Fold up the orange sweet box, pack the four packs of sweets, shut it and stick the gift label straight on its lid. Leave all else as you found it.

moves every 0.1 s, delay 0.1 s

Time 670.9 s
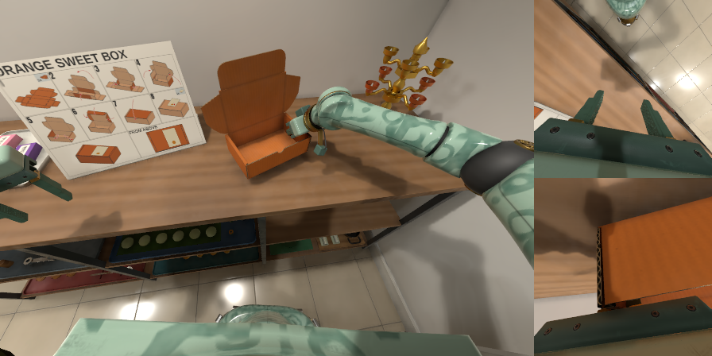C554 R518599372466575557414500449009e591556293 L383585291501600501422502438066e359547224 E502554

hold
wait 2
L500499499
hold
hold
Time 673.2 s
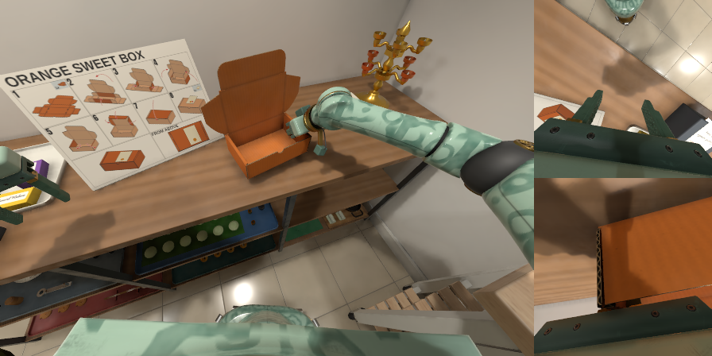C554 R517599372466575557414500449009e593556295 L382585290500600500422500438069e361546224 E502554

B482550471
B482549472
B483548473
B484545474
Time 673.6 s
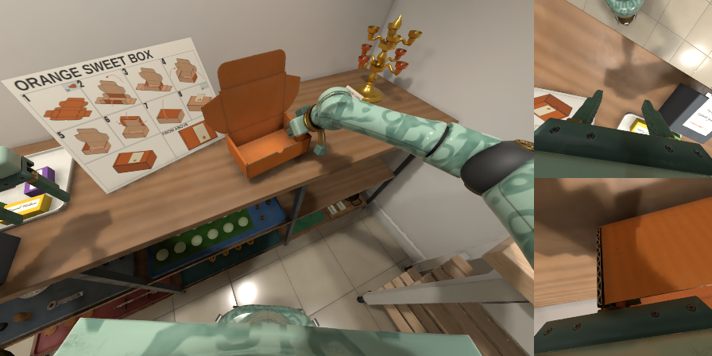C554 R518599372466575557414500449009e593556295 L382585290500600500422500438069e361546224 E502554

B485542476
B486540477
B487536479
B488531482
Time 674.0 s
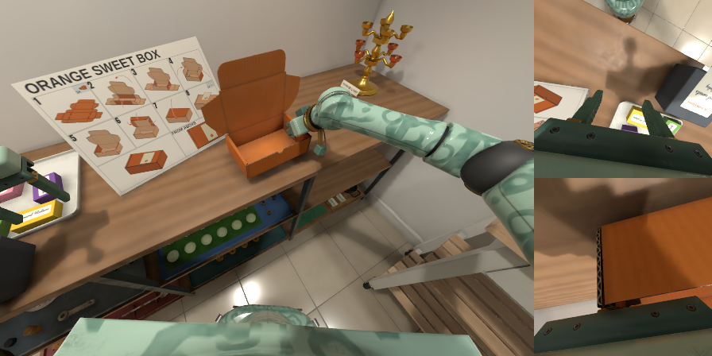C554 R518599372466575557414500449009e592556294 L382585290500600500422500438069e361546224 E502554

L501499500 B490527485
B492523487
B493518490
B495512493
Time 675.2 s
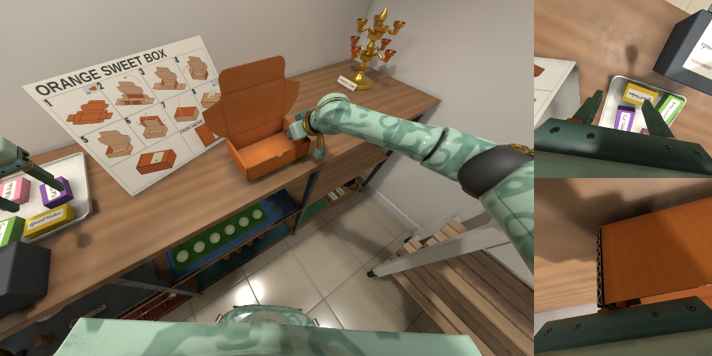C554 R517603371466575557414500449009e591557292 L371587299501600499423500436069e359544228 E502554

R500508499 L449504539501497501500
R500505500501500500519 L452504537501497501500
R500503500 L470503524
L489501510
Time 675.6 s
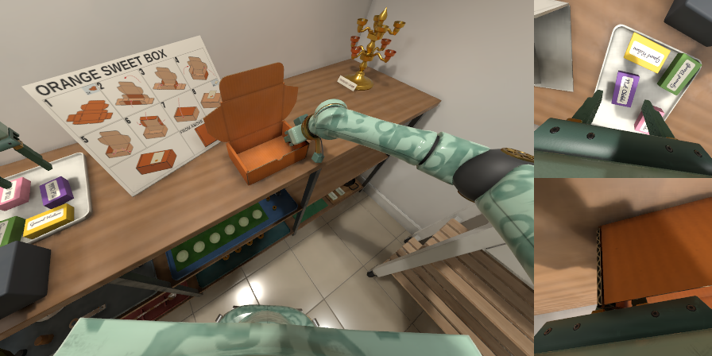C554 R517606371466575557415500448028e591559292 L351589315501600499426500433069e360535243 E502554

hold
R502500499
R504484496 L500499500
R507465492500500501500
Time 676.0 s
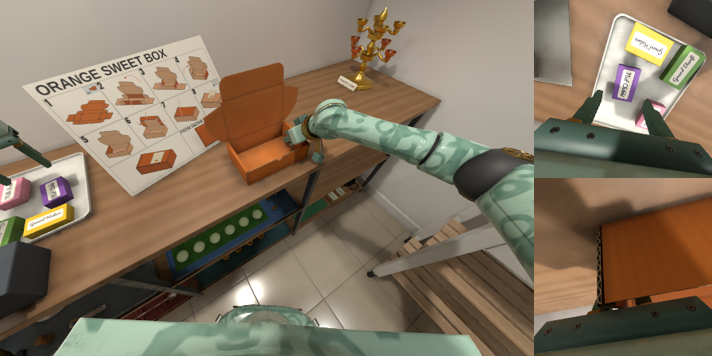C554 R517606370466575557415500448028e591559292 L350590316500600500426500433069e360534245 E502554

R512453490498499501500
R521453490495498501500
R538464492488496501500
R554475495481493501503
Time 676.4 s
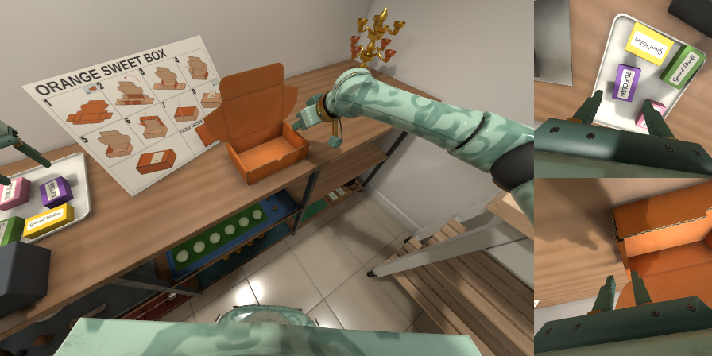C554 R524588366464577552416497446028e598551290 L350589316500600500426500433069e360534245 E502554

R561479496478491502500
R557480495479491503500
R535486496486495502500
R512493498
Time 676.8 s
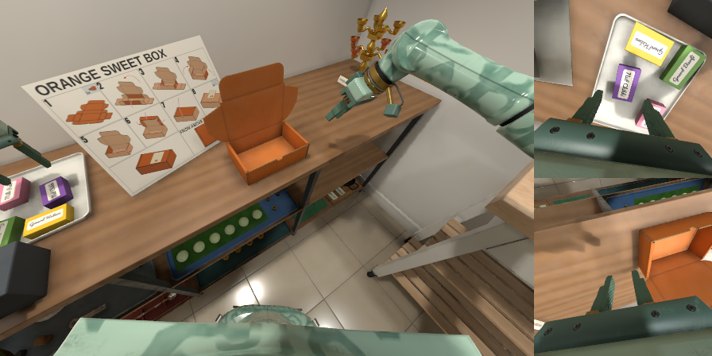C554 R548579364457587524422478441031e604542287 L350589316500600500426500433069e360534245 E502554

hold
hold
hold
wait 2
L500512497
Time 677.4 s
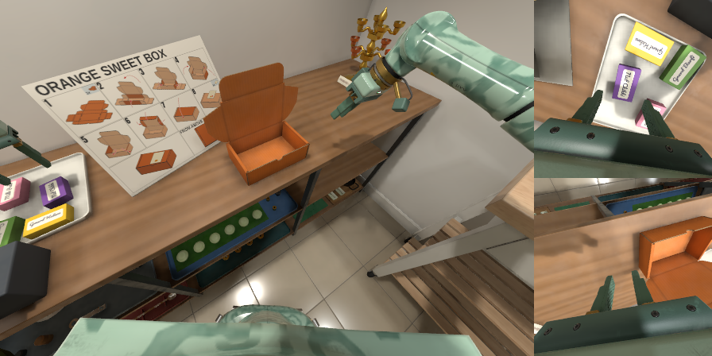C554 R549579364457588522423476441031e604541288 L350589316500600500426500433069e360534245 E502554

L500525494
R500500500 L499529494500499501500
L499527495
L500524498
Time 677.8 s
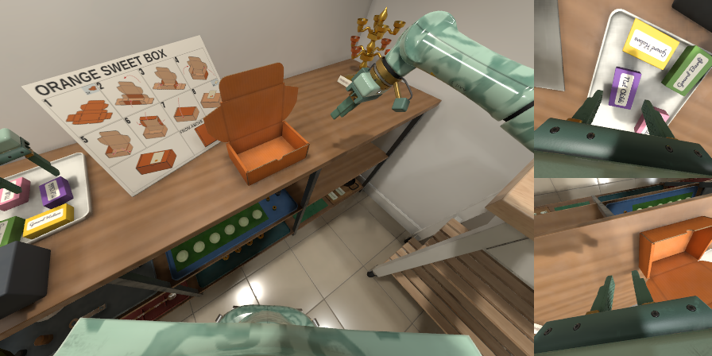C554 R549579364457588522423477441031e604541288 L349598314500600500427499432069e360535244 E502554

L501521499
L500516500
L500511499
L500505499
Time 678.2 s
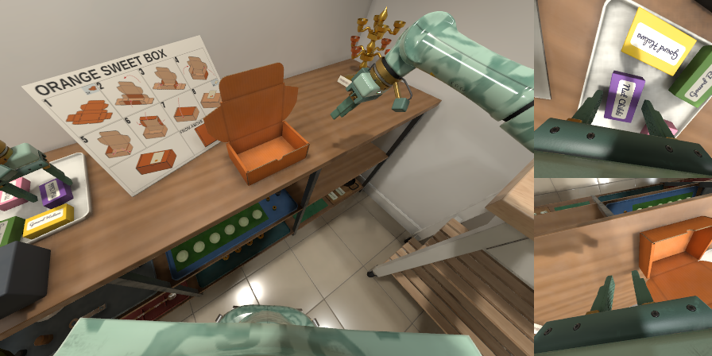C554 R549579364457588522423477441031e604541288 L349607314499600499427499432069e360536245 E502554

L500501499501500500478
hold
hold
L500499500
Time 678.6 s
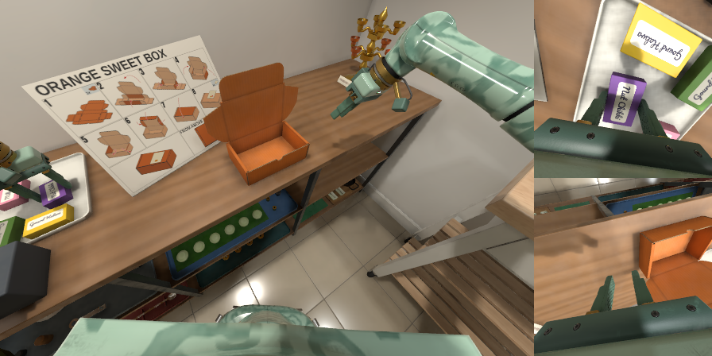C554 R549579364457588522423476441031e604541288 L349609314499600500427500432051e360537244 E502554

L500495500
L500476500500500499495
L502455498
L510446492500501500500
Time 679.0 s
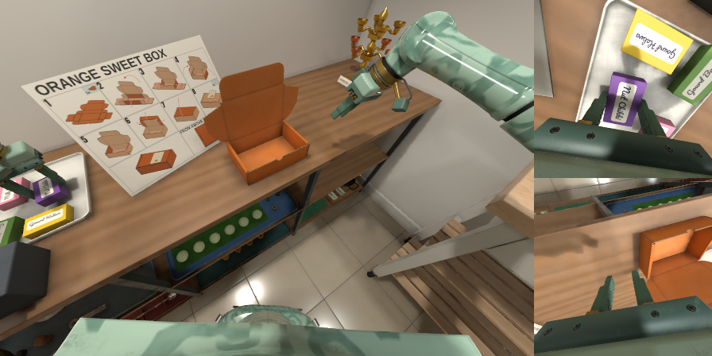C554 R549579364457588522423476441031e604541287 L349602314500600500427500432052e360536243 E502554

L520450484
L534467474499502500500
L547483465498503499500
L554495462498504499500
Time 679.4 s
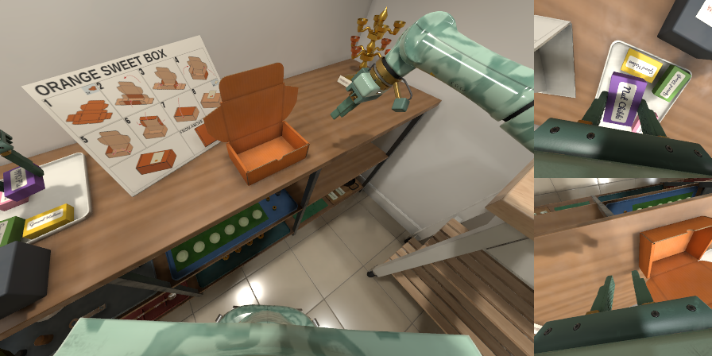C554 R549579364457588522423476441031e604541288 L360585306499600501425500433052e358538236 E502554

L557500464499504499500e501513477
L562501476499503499500e500505494
L566501490499503499500e500493515
L567501505499504499500
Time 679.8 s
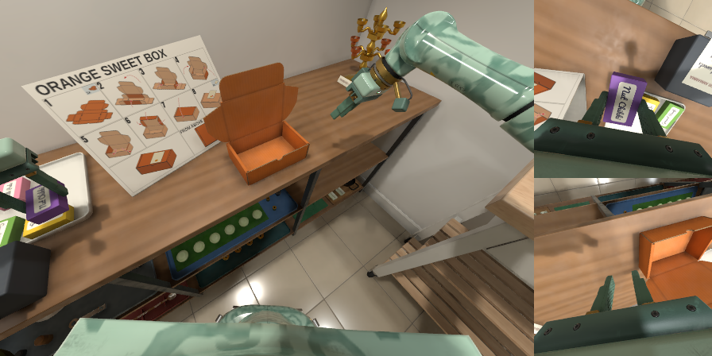C554 R549579364457588522423477441031e604541288 L385584294499600501422500437052e358542228 E502554

L566500516
L566500522500503499500
L566499524500503499500
L566499524500503499500e527470567
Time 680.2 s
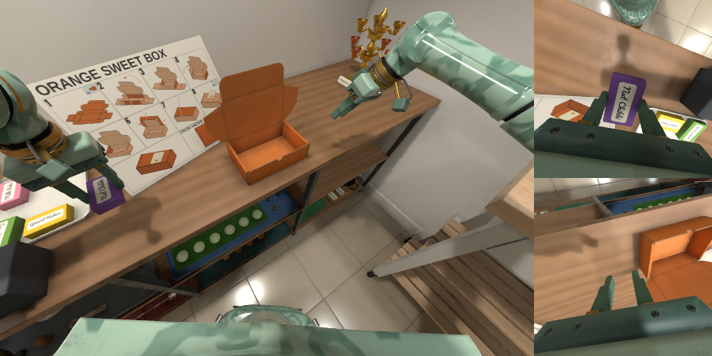C554 R549579364457588522423477441031e604541288 L412585301499600500420499441052e360532247 E502554

L566499523500503499500
L565499525501503499500
L564500526501503499500
L563500529
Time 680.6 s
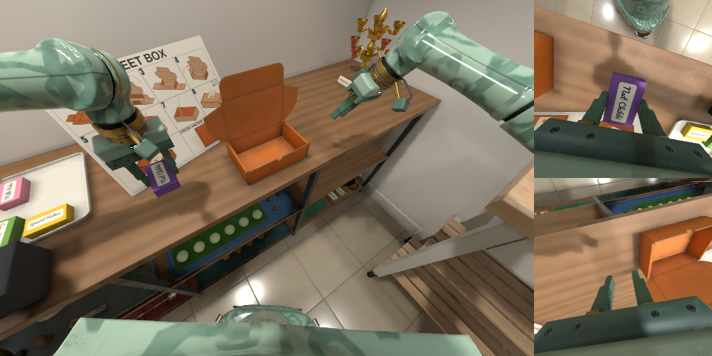C554 R549579364457588522423477441031e603541288 L439585312499600499417499444052e375521275 E502554

L562500532501502499500
L559501535501502499500
R500499499 L558501538501502499500
L557502539
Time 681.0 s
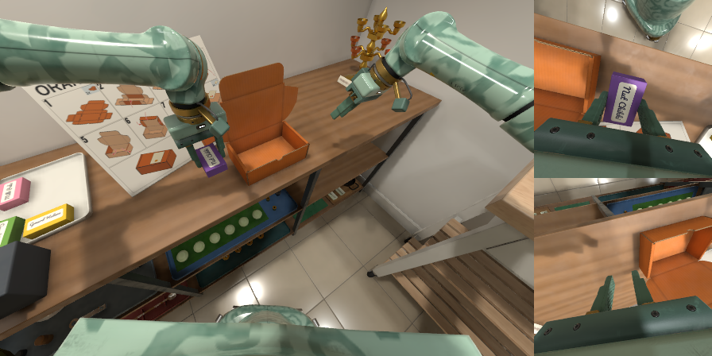C554 R549579364457588522423477441031e603541288 L464586326499600499416498446052e398518295 E502554

L557502539501502499500
L556502539
L555502538501501499500
L552501536501501499500
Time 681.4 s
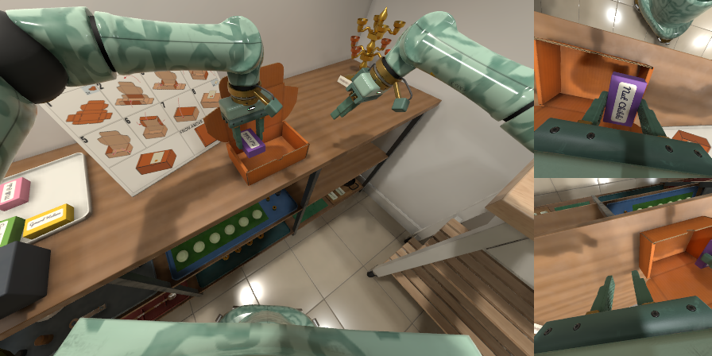C554 R549579364457588522423477441031e604541287 L488587343499600499415498448052e425521305 E502554

L548501534502501499500
L536501524502501499500
L518500510
hold
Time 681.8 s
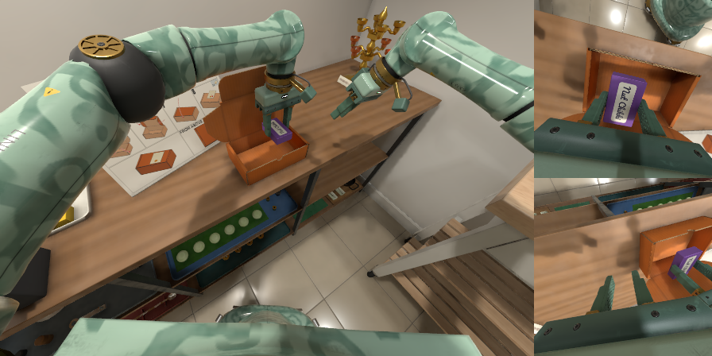C554 R549579364457588522423476441031e603541287 L504588355499600499414499449052e452528305 E502554

L500499500
hold
hold
L500518499
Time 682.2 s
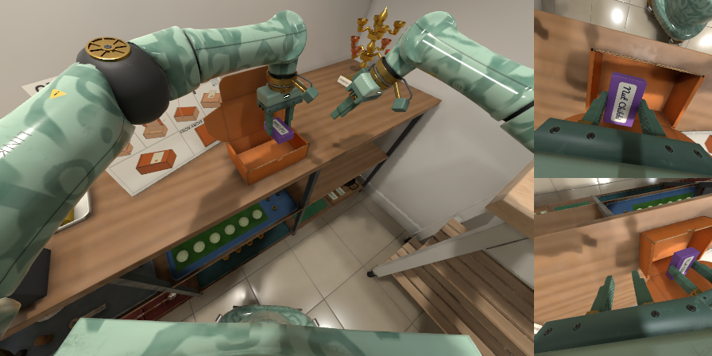C554 R549579364457588522423476441031e603541287 L505588356500600500414500449052e454528305 E502554

L499537499
L500546500
L500541500
L500529499
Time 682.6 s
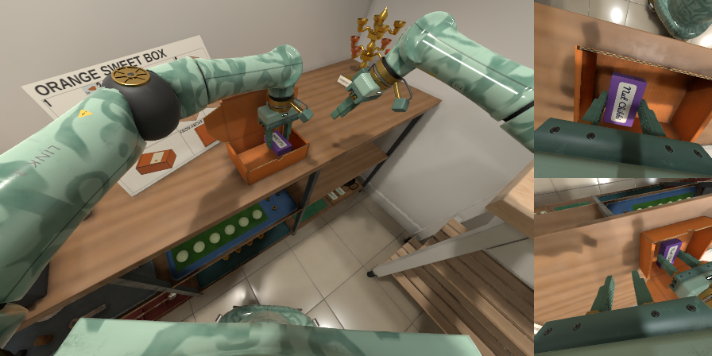C554 R549579364457588522423476441031e604541287 L505603356499600500414499449052e455536305 E502554

L500515499
L500505500
L500501500500500500514
hold
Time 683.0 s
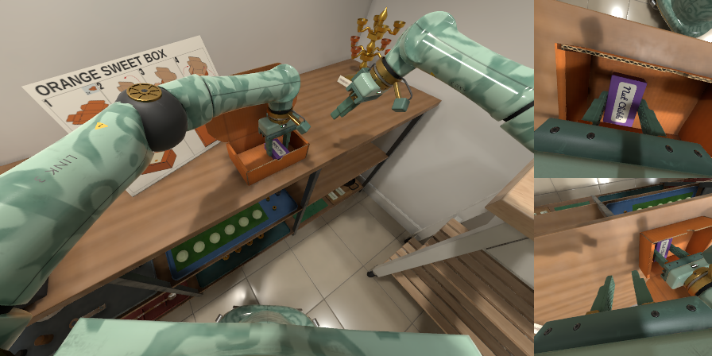C554 R549579364457588522423477441031e604541288 L505609356499600500414500449052e455541305 E502554

hold
hold
L500495499
L500476499
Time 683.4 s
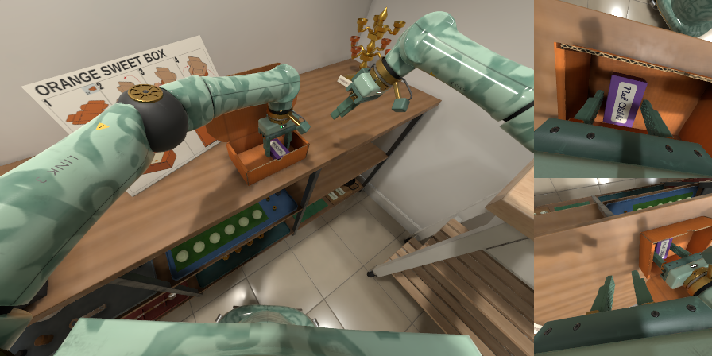C554 R549579364457588522423476441031e603541288 L505609356499600500414499449066e456541305 E502554

L499455499
L494445495500501500500e485464502
L486449489500502500500
L470466479500505500500
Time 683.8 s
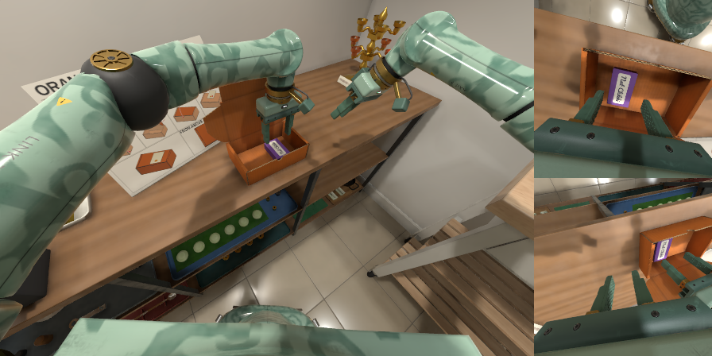C554 R549579364457588522423476441031e603541288 L503591354500600501413500450066e452531306 E502554

L456485468499507500500
L447496461499508500500
L444499459499509500500
L444500459499509501500
